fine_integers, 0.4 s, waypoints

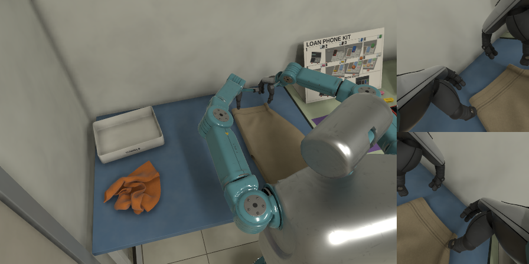R 732 -79 887, -1 10 -99, 99 14 0, 59, tips 15 9 125, 21 83 125, 4 84 125. L 734 61 886, -2 -11 -99, -99 14 0, 57, tips 15 -11 124, 21 -83 125, 4 -83 125. Base. Camera -191 414 1781, 66 -11 -75, -23 -97 -6
73237,-7937,88679,-20110,-23102,-1077,5940,1537,905,12465,2120,8338,12528,377,8352,12513,73406,6059,88636,20031,-23050,1112,5729,1506,-1089,12387,2109,-8330,12534,426,-8305,12512,0,0,0

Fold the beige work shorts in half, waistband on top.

73636,-7998,82188,-20081,-23066,-982,5746,1537,1005,12465,2120,8238,12529,377,8252,12513,74008,5229,82099,20012,-22999,975,5773,1520,-1062,12388,2102,-8293,12534,425,-8283,12508,-8,-27,2
